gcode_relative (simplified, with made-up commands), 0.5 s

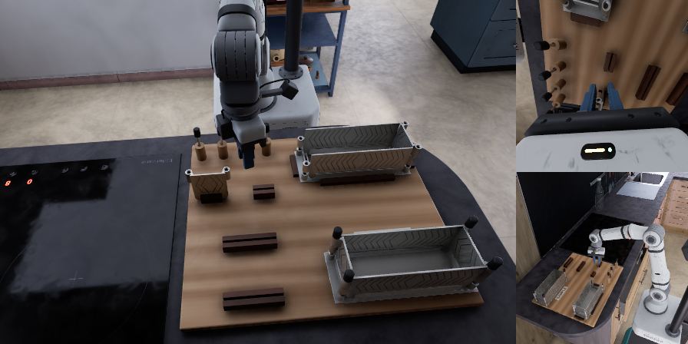R 519 -37 127, 0 1 -100, 96 28 1, 20. Base. Camera 990 -39 626, -65 3 -76, 8 100 -2

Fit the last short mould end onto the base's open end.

G91 G1 X12.4 Y-72.4 Z-1.5 A0.2 B0.0 C-14.9 S20.4
